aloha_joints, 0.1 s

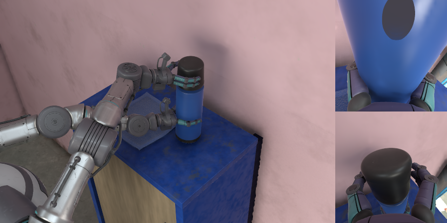R joints 121 -13 36 39 77 54 1, 577 -63 1416, 91 -35 -23, -37 -93 -5, 72, tips 0 -46 96, 8 37 97, -8 37 97. L joints 93 -12 41 34 -7 21 55, 589 -59 1263, 91 -39 -10, -40 -92 0, 62, tips 0 37 96, 8 -36 98, -8 -36 96. Torso joints 573. Camera -72 -696 2088, 50 56 -66, 71 -70 -6
[1.627, -0.215, 0.723, 0.602, -0.117, 0.359, 0.962, 0.74, 0.000, 0.037, 0.096, 0.008, -0.036, 0.098, -0.008, -0.036, 0.096, 2.103, -0.231, 0.629, 0.686, 1.351, 0.935, 0.009, 0.87, 0.000, -0.046, 0.096, 0.008, 0.037, 0.097, -0.008, 0.037, 0.097, 0.573]

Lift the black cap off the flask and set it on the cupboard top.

[1.621, -0.218, 0.725, 0.591, -0.120, 0.356, 0.964, 0.57, 0.000, -0.003, 0.087, 0.008, -0.003, 0.095, -0.008, 0.003, 0.088, 2.112, -0.221, 0.629, 0.708, 1.344, 0.925, 0.020, 0.67, 0.000, -0.030, 0.098, 0.008, 0.029, 0.098, -0.008, 0.029, 0.098, 0.573]
